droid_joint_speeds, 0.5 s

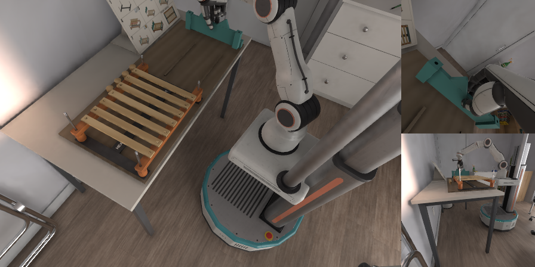R joints 16 36 77 -69 78 57, 659 -335 900, -20 -11 -97, 18 -98 8, 6, tips 22 55 176, 34 82 177, 10 82 178, -14 59 80, -31 59 73. Torso joints 413. Base. Camera 60 635 1617, 27 -46 -84, -79 -61 8

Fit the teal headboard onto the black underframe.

[0.00, 0.00, 0.00, 0.00, 0.00, 0.00, 1.00, 0.000, 0.000, 0.000, 0.000, 0.000, 0.000, 0.000, 0.000, 0.000, -0.002, 0.003, -0.001, 0.000, 0.000, 0.000, 0.092, 0.000, 0.000, 0.000]
